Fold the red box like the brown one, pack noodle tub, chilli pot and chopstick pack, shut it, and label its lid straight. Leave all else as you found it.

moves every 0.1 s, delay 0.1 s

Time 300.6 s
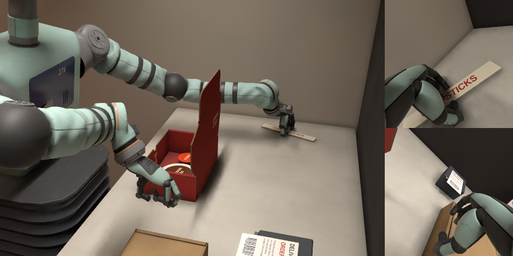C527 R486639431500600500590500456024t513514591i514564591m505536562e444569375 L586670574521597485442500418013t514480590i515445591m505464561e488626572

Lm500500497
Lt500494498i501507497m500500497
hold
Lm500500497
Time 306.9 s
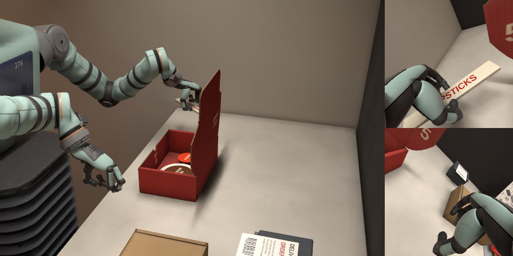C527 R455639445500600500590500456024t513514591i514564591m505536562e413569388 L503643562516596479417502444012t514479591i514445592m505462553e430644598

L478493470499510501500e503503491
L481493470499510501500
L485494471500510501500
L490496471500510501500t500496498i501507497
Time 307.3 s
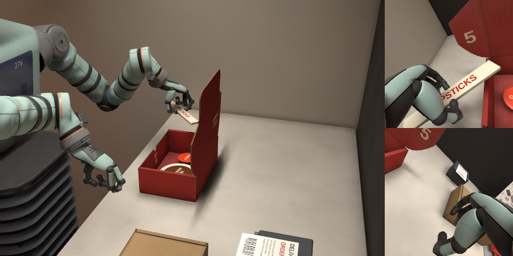C527 R455639445500600500590500456024t513514591i514564591m505536562e413569388 L494640549512597477410501457013t514479591i514445592m505462553e432646594

L494497471499512500500t500497498i501506497
L498498472499515500500
L501499469500519501500
L503499465500522500500t499496498i501507497
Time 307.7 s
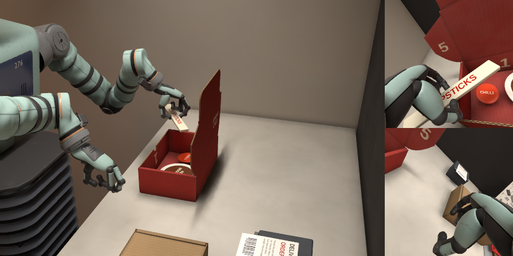C527 R455639445500600500590500456024t513514591i514564591m505536562e413569388 L492640534505597475402500481013t514479591i514445592m505462553e437645590

L505500461499523500500i501508497
L507501458499524500500t500495498
L508502455499524500500
L508502458499522500500e515498476
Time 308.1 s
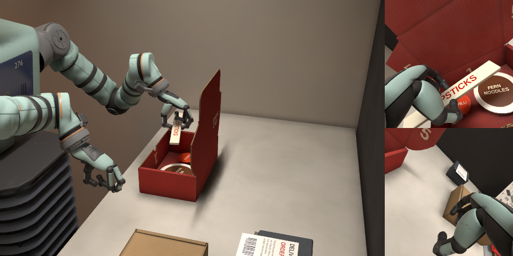C527 R455639445500600500590500456024t513514591i514564591m505536562e413569389 L494641518497597475401500512013t514479591i514445592m505462553e444643582

L505500474499514500500
hold
L499498500t499496498i501507497
Lt499498499i501505498
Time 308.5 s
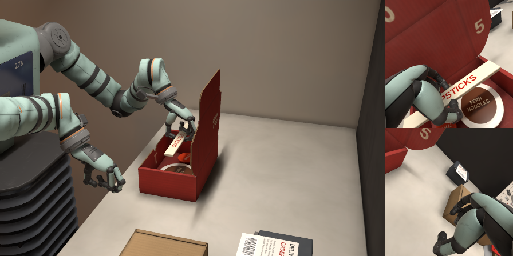C527 R455639445500600500590500456024t513514591i514564591m505536562e413569388 L496642509492597475404499529013t514479591i514445592m505462553e446643578

Lt500499499i501504498m500501502
Lt500499499
Li501505498m500501503
L500499501
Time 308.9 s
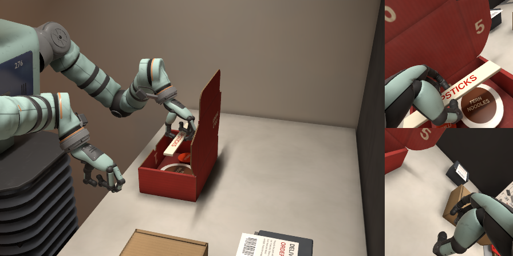C527 R455639445500600500590500456024t513514591i514564591m505536562e413569388 L496642509492596475404500529012t514479591i515445592m505463554e446643578

hold
hold
hold
L499509500
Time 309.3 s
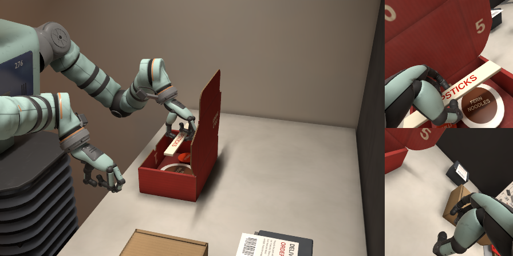C527 R455639445500600500590500456024t513514591i514564591m505536562e413569388 L496642509492596475404500529012t514479591i515445592m505463556e446643578

L500520500
L500526500
L499528500
L498527500
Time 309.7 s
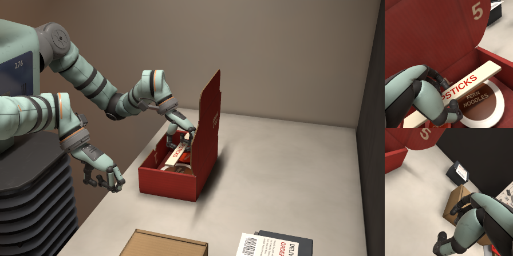C527 R455639445500600500590500456024t513514591i514564591m505536562e413569388 L496655509492596475404500529012t514479591i515445592m505463556e440647580

L499524501
L499518501
L499512500
L499505500
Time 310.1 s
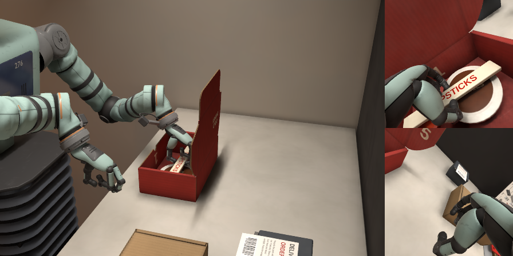C527 R455639445500600500590500456024t513514591i514564591m505536562e413569388 L496663509492596475404500529012t514479591i515445592m505463556e435650581

hold
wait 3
Li500502499
Lt500499500i500501500
Lt500501500i500499500
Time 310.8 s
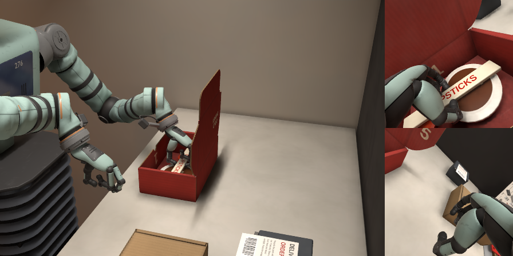C527 R455639445500600500590500456024t513514591i514564591m505536562e413569388 L496663509492596475404500529012t514479591i514444592m505463556e435650581

Lt500502500i500499500
Lt500503500i500498500
Lt500504500i500497499
Lt499508500i499491499m500500502
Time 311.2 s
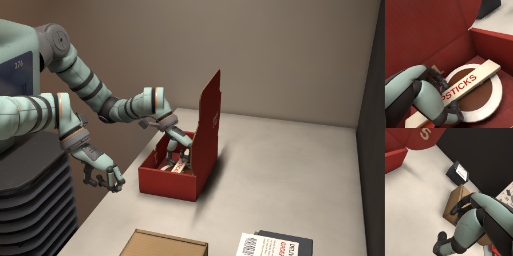C527 R455639445500600500590500456024t513514591i514564591m505536562e413569388 L496663509492596475404500529018t514483591i514441592m505463556e435650581

Lt499505500m500500504
Li499495500m500500505
Lm500500504
hold
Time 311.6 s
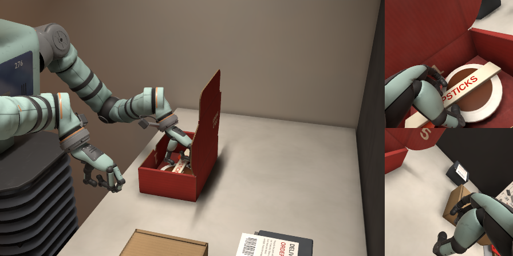C527 R455639445500600500590500456024t513514591i514564591m505536562e413569388 L496663509492596475404500529026t513487591i513434592m505463561e435650581

hold
L499492500m500500501
L499483500
L499473500
L499464500
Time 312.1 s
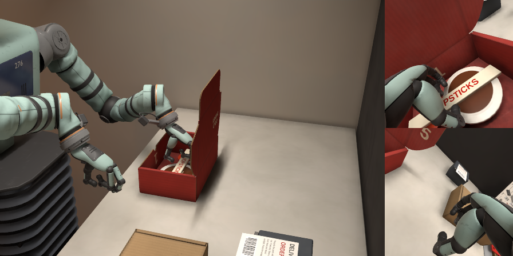C527 R455639445500600500590500456024t513514591i514564591m505536562e413569388 L496658509492596475404500529026t513487591i513434592m505463562e438648580

L499460500
L499462500
L499477500
L499492501
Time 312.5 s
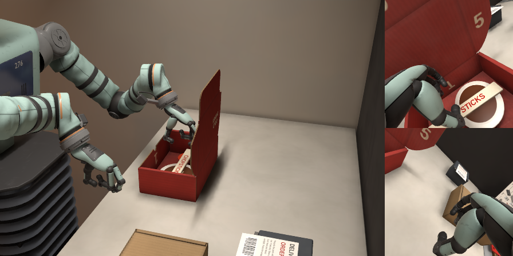C527 R455639445500600500590500456024t513514591i514564591m505536562e413569388 L496642509492597475404500529026t513487591i513434592m505463562e446643578

hold
hold
hold
Lt501501502i500497504m500500503
Lt501507510i501490511m499496519
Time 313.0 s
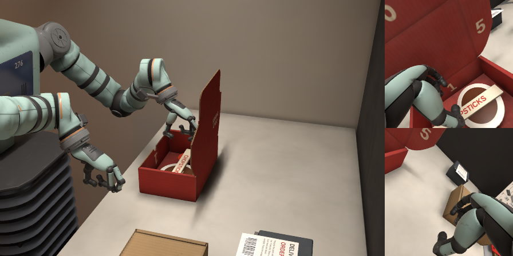C527 R455639445500600500590500456024t513514591i514564591m505536562e413569388 L496642509492596475404500529028t514488592i513432595m505464565e446643579

Lt501515512i502482512m498478536
Lt501520509i504482507m499456537
Lt501516503i502490502m500456522
Lt499509500i503496500m500470507
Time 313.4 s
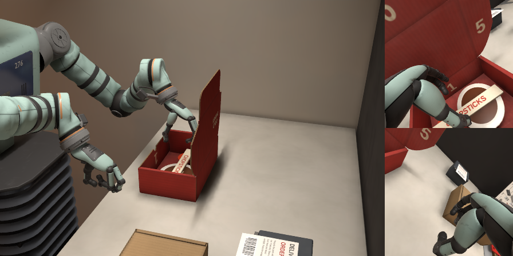C527 R455639445500600500590500456024t513514591i514564591m505536562e413569388 L496642509492596475404500529076t515507604i516412604m504426605e446643579

Lt498503499m500484500
hold
Lt499500500
Rt500499502i500503504m500500503
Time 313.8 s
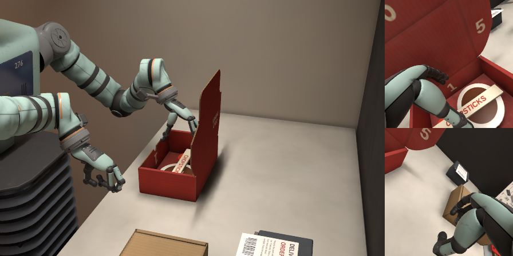C527 R455639445500600500590500456024t513514591i514564591m505536562e413569388 L496642509492596475404500529080t513510603i518411604m504410606e446643579

Rt501493510i500511512m499503518
Rt500484513i501524511m498521536
Rt498480509i503524505m499541536
Rt500483503i504509502m499548522
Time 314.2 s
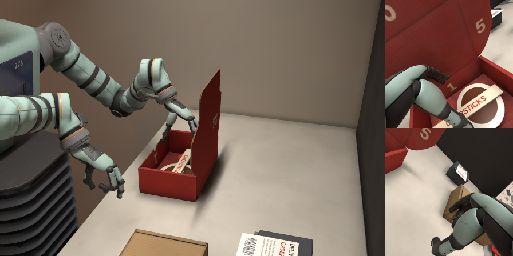C527 R455639445500600500590500456069t513496604i515591603m503564603e413569388 L496642509492596475404500529080t513510603i518411604m504410605e446643579

Ri503500501
Rt500496500i502498501
Rm500506500
hold
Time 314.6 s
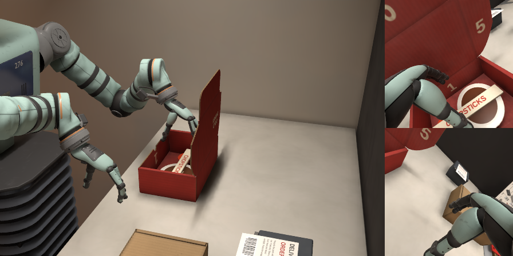C527 R455639445500600500590500456081t513490603i518589604m503589605e413569388 L496642509492596475404500529080t513511603i518411604m504410605e446643579

R501497501501500499500t500503501i500497501m500497500 L499498503t500497501i500503501m500503500
R509488505507498496500t500508501i500492501m500490500 L497496519496499500500t500492501i500508501m500509500
R518479509513497493500t500513501i500489501m500488500 L494494537492498501500t500488501i500511501m500512500e478506526
R521476511515497492500t500513500i500488500m500488500 L494494544491498501500t500488500i500512500m500511500
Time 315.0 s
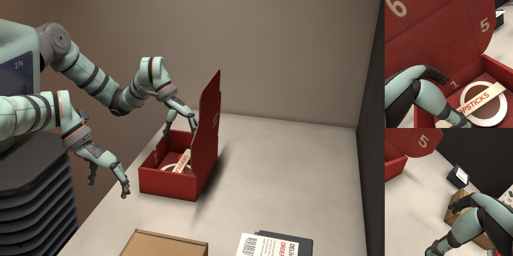C527 R461633448507599513591499458066t513500605i518579606m503578605e410569386 L495640519492594467404501527067t513501605i518421606m504420605e441644585

R522476511516496492500t500510500i500490500m500488500 L495494543491498501500t500489500i500511500m500511500
R523476510516496491500t500511500i500489500m500488500 L498494541492497501500t500489500i500511500m500512500
R522476510516497491500t500512500i500489500m500488500 L501494538492497501500t500487500i500511500m500512500e480502518
R522476510516497492500t500506500i500491500m500495500 L503493534491498502500t500498500i499500500m500500499e483502512
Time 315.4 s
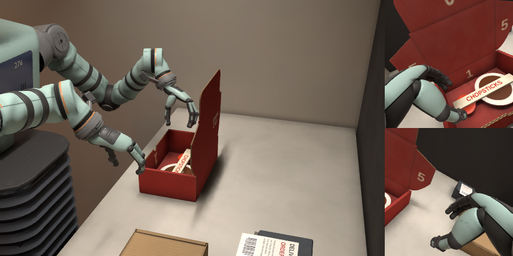C527 R471624452517593534593497462041t513512605i518567606m503565605e405570383 L495638535492589456403503523043t513489605i518433606m504433606e430645597

R523477510516496492500t500503500m500496500 L505493531491498502500t500494499i500503499m500501499e487500510
R523477511516496491500t500503500 L506493529492498501500t500498500i500505500m500505500e491499508
R522477511516497491500t500503499i500497499m500498499 L507492526492497501500t500496500i500505500m500505500
R522477510516497491500t500501500i500499500m500499500 L509491522491497501500t500497500i500503500m500505500
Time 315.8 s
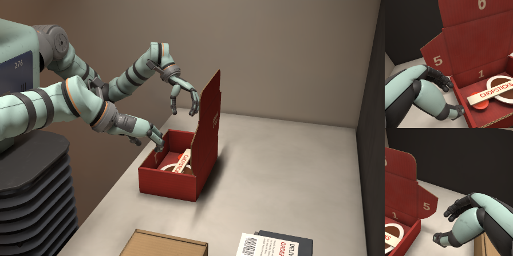C527 R482614458525579556594494467032t513516605i518561605m503561605e405574382 L498635548491582444402503520035t513485604i518438605m504437605e425645601

R523477510516496491500t500501500 L511491517491498501500t500497500i500502500m499500500
R523477510516496491500i500501500 L513492513490498501500t500493499i500505499m500502500
R522477510516497491500 L515492509489497501500t500499500i500501500m500501500
R522478511516497492500 L517491507488496502500t500501500i500499500e510502490
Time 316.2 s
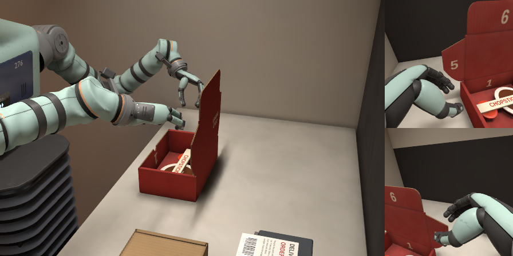C527 R494602464531557576595488470031t513517605i518561605m503561605e407579383 L506631554492570429401503515027t513480604i518441605m504439605e427644601

R523478511516497492500 L518491506488496502500e512501488
R523477511516497491500 L521490505487497501500e514500488
R521480512515497492500 L525489505486496501500e517498488
R515492516510498495500 L528489505486496502500e520497487
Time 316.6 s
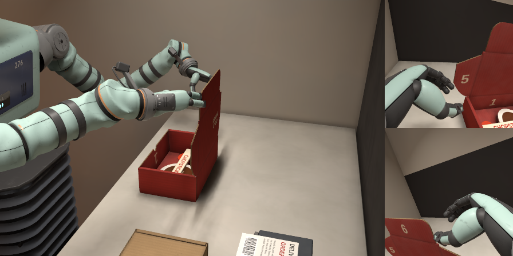C527 R504593469532537587595484472031t513517605i518561605m503561605e414587387 L515627556493556417401503510030t513482604i518439605m504439605e433644596

R508504521 L529489504486496502500e521495485
R505509523 L531489503485496502500
R504509523 L529489502486496501500
R504510523 L517492500492497500500
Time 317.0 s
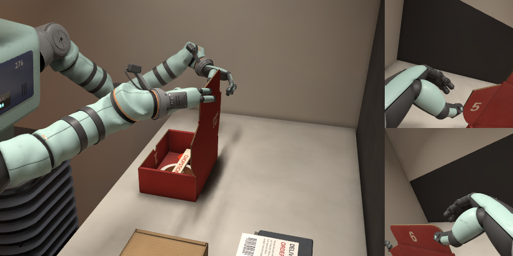C527 R508597479532534589595483472031t513517605i518561605m503561605e420596394 L529623557496536407400500504030t513482604i518439605m504439605e442641590

R504509521e512513517
R501504513e507506511
Re503502504
hold
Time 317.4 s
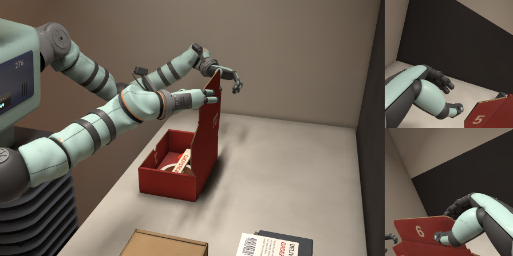C527 R509600485532534588594483472031t513517605i518561605m503561605e423599399 L530622557497534406400501503030t513482604i518439605m504439605e443640589

hold
hold
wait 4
Rt500505500i500495500m500495500
hold
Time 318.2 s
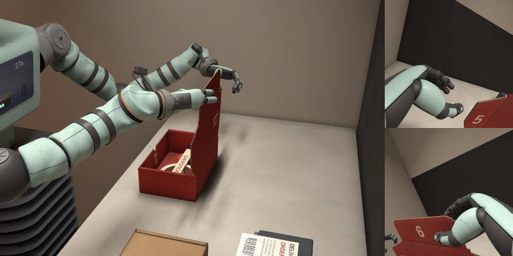C527 R509600485532534588594483472031t513517605i518561605m503561605e423600399 L530622557497534406400501503030t513482604i518439605m504439605e443641590

Rt500505500i500495500m500494500
Rt500505500i500495500m500494500
Ri500495500m500494500
Rt499504500i500495500m500494500
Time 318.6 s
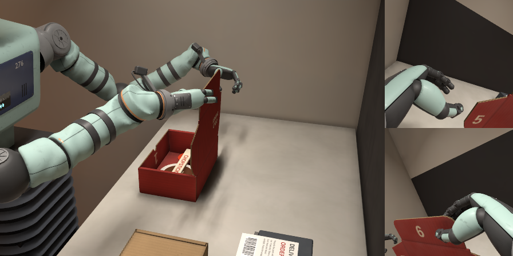C527 R509600485532534588594483472017t513524605i518554605m503553606e423600399 L530622557497534406400501503030t513482604i518439605m504439605e443641590

Rt499505500i500495500m500494500
Rt500505500i500495500m500494500
Rt500505500i500495500m500494500
Rt500505500i500495500m500495500
